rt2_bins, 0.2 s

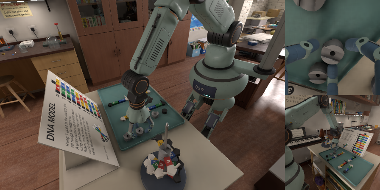R 518 -35 26, 0 0 -100, 29 96 0, 45, tips 0 -31 146, 26 15 146, -27 15 146. Base. Camera 754 290 520, -51 -62 -60, -75 66 -5

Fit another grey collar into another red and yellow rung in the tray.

0 128 128 128 128 128 128 176 128 130 128 126 127 128 129 127 128 128 128 128
